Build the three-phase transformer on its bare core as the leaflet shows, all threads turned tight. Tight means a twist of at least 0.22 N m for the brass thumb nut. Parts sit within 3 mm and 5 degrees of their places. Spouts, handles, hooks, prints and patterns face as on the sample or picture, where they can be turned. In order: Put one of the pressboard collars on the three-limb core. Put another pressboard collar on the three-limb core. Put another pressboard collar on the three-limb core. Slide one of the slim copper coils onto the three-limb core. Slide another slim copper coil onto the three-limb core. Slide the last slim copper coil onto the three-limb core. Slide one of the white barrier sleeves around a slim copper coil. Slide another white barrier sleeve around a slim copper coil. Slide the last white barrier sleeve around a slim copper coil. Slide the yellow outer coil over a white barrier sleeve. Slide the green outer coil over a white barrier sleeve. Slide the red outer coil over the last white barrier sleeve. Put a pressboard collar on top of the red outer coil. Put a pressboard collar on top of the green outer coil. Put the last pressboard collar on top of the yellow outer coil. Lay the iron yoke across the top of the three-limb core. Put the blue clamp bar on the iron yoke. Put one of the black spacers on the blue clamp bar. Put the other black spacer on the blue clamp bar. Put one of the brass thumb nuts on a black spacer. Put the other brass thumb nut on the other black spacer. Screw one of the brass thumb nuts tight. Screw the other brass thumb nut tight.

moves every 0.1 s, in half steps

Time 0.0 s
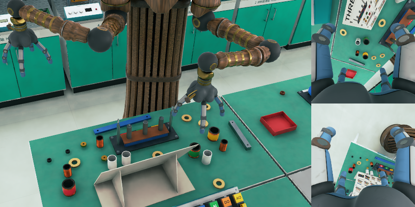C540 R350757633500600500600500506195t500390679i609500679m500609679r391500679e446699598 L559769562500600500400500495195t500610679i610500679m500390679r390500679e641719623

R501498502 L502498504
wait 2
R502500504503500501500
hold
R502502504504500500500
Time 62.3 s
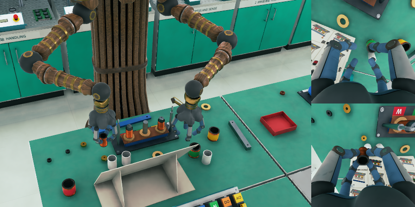C540 R449815562500600499592500461033t500473678i526500678m500526678r474499678e361746617 L551818579499600501498499600060t500540678i540500679m500460679r461500679e601736671

R589476555e557498475 L592552471497490497500
R587480558e557496475 L590556476497492497500
R586482563e558498477 L587554479497492499500
R583486564e561506480 L577550486497492499500
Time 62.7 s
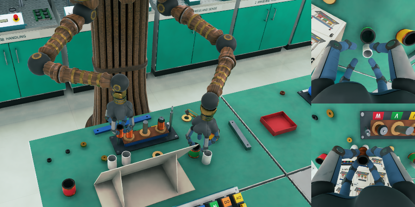C540 R468811574500600500592500461033t500473678i526500678m500526678r474499678e373745612 L571829572500600501491499600060t500540678i540500679m500460679r461500679e601743671

R582492567e560506482 L558536492
R577498571e563506483 L536524497499498498500
R572502575e562510486 L515512500499498498500
R567506578e559516490
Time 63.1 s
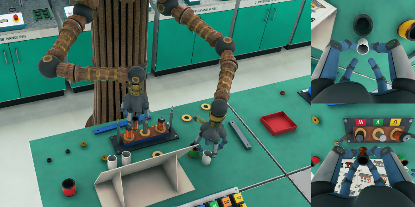C540 R488810591499600499592500462033t500473678i526500678m500526678r474499678e385746609 L582837570499600501487499599060t500540678i540500679m500460679r461500679e601746671

R560512576e553516492
R550514570e548516494
R536512552e536514497
R520508535e523510498
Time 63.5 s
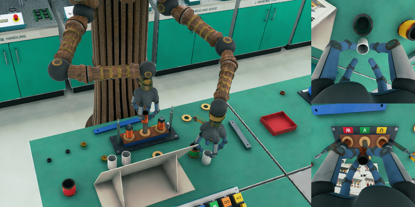C540 R500813605500600499592500462033t500473678i526500678m500526678r474500678e395749608 L582837570500600500487500599060t500540678i540500679m500460679r461500679e601745672

R507502516 L497498503
hold
hold
hold
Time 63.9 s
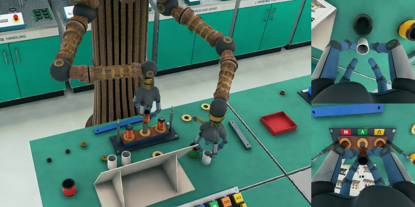C540 R501814607500600500592500462033t500473678i526500678m500526678r474499678e397749607 L582837570500600500487500599060t500540678i540500679m500460679r461500679e601746672

hold
hold
R496498500 L496496502
hold
hold
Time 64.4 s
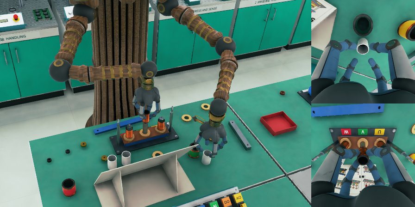C540 R500814607500600500592500462033t500473678i526500678m500526678r474500678e396749608 L582837570500600500487500599060t500540678i540500679m500460679r461500679e601745672

hold
R497504499
R497510499
R497512499
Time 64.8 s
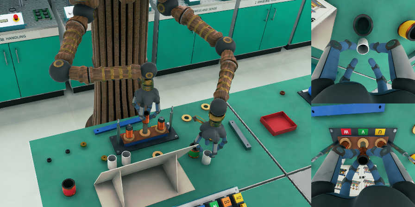C540 R500816607500600500592500462033t500473678i526500678m500526678r474500678e396750608 L582837570500600500487500599060t500540678i540500679m500460679r461500679e601745672

R498512501
hold
hold
hold
hold
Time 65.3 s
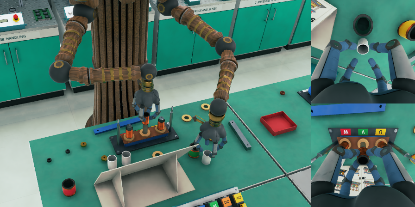C540 R500817606500600500592500462033t500473678i526500678m500526678r474499678e396751608 L582837570500600500487500599060t500540678i540500679m500460679r461500679e601745672

R499514503 L497514503
R498532501 L497532503
R498542501 L498540501
R498542501e504520505 L498536501t500499500i498500500m500502500r502500500
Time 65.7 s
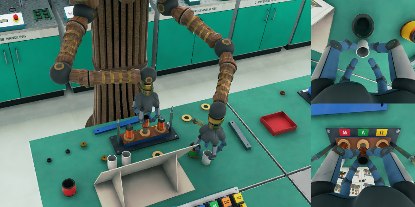C540 R500823606500600500592500462033t500473678i526500678m500526678r474500678e396755609 L582842570500600500487500599060t500540678i540500679m500460679r461500679e600749671

R499542503e502520505 L497530503t500493500i492500500m500508500r508500500
R499540503t500507497i486501493m501488494r514502493e502522505 L500522504t500490500i489500500m500511500r511500500
R499536503e502522505 L499512503t500495501i496500500m500504500r503500500
R498532501t500506498i489500495m500491496r511501495e500518504 Lt500498499i495500498m500505498r506500498
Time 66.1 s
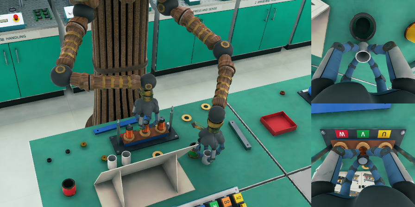C540 R500833606500600500592500462033t500473678i526500678m500526678r474500678e396759610 L582848570500600500487500599044t500532679i532500679m500468679r468500679e599751671

R498518501t500502499i496500498m500497498r504500498 Lt500495498i491500496m500509496r510500496
R498506501t500499500i501500500m500501500r499500500 Lt500492496i486500494m500514494r515500494
Ri501500500m500501500r499500500 Lr513500494
Rt500498500i502500500m500502500r498500500 Lm500512495
Rt500497500i502500500m500502500r498500500
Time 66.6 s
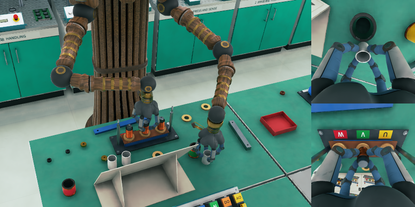C540 R500835606500600500592500462037t500471678i528500678m500528678r472500678e396760610 L582848570500600500487500599041t500531678i531500678m500470678r470500678e599752671

Rt500494500i506500500m500507500r493500500
Rt500494500i507500500m500507500r492500500
Rm500506501 L499498503
R499494503i503500501 L499494503
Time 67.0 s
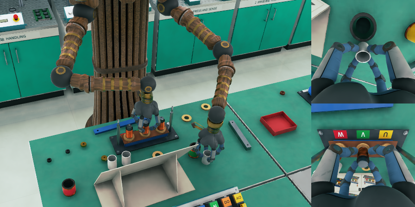C540 R500836606500600500592500462050t500465678i535500678m500534678r465500678e396760610 L582848570500600500487500599041t500531678i531500678m500470678r470500678e599751671

R499476503m500502501 L497478503500502500500
R499456503 L495454504500506500500
R499442503t500499501 L487426506500510500500
R497442499t500496501i503500500m500504500r497500501e503470492 L478408510500514500500
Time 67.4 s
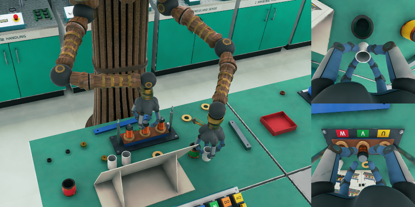C540 R500828606500600500592500462053t500464678i536500679m500536679r464500678e396757609 L581839571500600500491500600041t500531678i531500678m500470678r470500678e601746672

R496454486500496500500e501472493 L464402518500516500500
R493470468500492500500i503500500e500480496 L451406524500516500500
R484484439500490500500e497484497 L439414529500516500500
R476496415500490500500r499500500e493488499 L430424535502516499500
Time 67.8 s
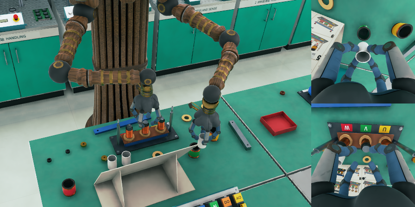C540 R499821599500600500594500466060t500460679i539500679m500540679r461500679e395752608 L571819575500600499503501600041t500531678i531500678m500470678r470500678e605735674

R468510403500490500500e489494500 L422434541503516501500
R462520403500490500500e488504503 L415444546503516501500
R452532410499492498500e482506504 L412458554501518502500
R444540417497492499500e478510505 L410468559501518502500
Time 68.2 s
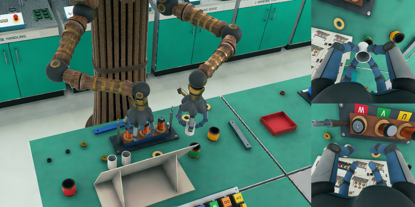C540 R491825578500600501596500473060t500460679i539500679m500540679r460500679e391751609 L554807585501600499516501599041t500531678i531500678m500470678r470500678e607728676

R440546428497494499500 L410480564503516501500
R442546442498494501500 L412490567503516501500
R452540460498496501500 L414504573503516501500e495514493
R466528478 L419514575501516502500
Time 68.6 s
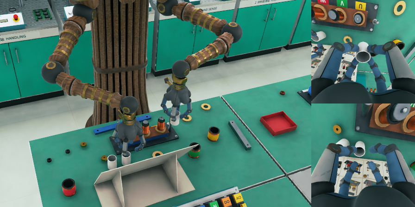C540 R479835564500600501598500478060t500460679i539500679m500540679r460500679e386755611 L535805599501600499528500596041t500531678i531500678m500470678r470500678e607727676

R483514492497498499500 L430522574501514502500
L442526571503512501500
R501498502498500501500 L457524556503510501500
R501498502 L473520538501508502500
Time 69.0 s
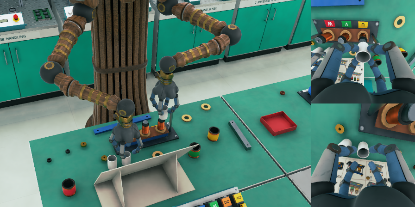C540 R477837563501600500598500479060t500460679i539500679m500540679r460500679e384756611 L523810612501600500536500593041t500531678i531500678m500470678r470500678e606730675

L489510520
L497502508
hold
Lt500492496m501511495
L501500502
